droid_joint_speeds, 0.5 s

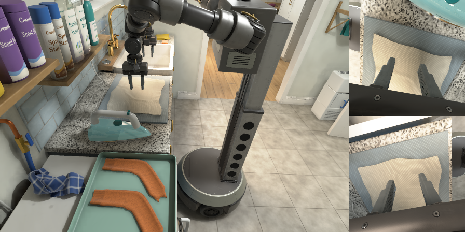R joints 110 28 -126 103 -61 12 70, 526 -242 187, 0 0 -100, -100 -6 0, 44. L joints 111 19 -127 106 -57 12 87, 511 177 186, -1 0 -100, 100 6 -1, 44. Torso joints 850. Base. Camera 300 1041 681, 2 -80 -61, -100 -6 5

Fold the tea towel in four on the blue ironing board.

[-0.35, -0.09, 0.03, -0.46, 0.07, -0.08, -0.29, 0.60, -0.35, -0.05, 0.02, -0.39, 0.01, -0.12, -0.29, 0.60, -0.002, 0.000, 0.000, 0.000]
